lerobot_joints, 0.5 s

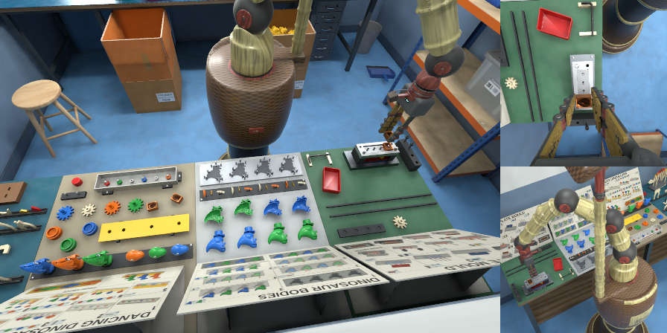R joints -53 19 32 91 0 38 -37, 368 447 161, -1 -1 -100, -100 0 1, 33. Torso joints 278. Base. Camera 877 -134 800, -56 10 -83, 14 99 2
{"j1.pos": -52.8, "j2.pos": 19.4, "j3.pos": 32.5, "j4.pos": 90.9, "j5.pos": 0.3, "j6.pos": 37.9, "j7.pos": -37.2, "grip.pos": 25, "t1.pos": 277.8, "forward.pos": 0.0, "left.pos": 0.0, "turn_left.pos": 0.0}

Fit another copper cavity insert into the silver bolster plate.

{"j1.pos": -52.8, "j2.pos": 22.8, "j3.pos": 34.7, "j4.pos": 89.9, "j5.pos": 0.2, "j6.pos": 32.7, "j7.pos": -37.1, "grip.pos": 17, "t1.pos": 277.7, "forward.pos": 0.0, "left.pos": 0.2, "turn_left.pos": 0.0}
